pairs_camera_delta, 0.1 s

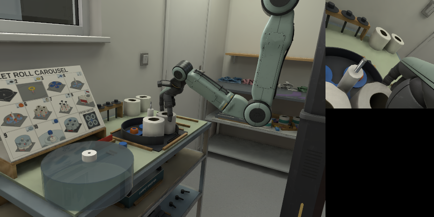R 15 29 1213, -4 96 27, -33 -27 91, 61, tips 20 1 149, 19 109 150, 8 54 75, -14 51 68. Base. Camera 1342, 5 -96 -27

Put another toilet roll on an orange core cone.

position x=+0 y=+0 z=+0 rotation rx=+0.0 ry=-0.1 rz=+0.0 grip=+1 thumb thumb_x=+0 thumb_y=-1 thumb_z=+0 middle middle_x=+0 middle_y=-1 middle_z=+1 ring ring_x=+0 ring_y=-1 ring_z=+1 | base forward=+0 left=+0 turn_left=+0.0
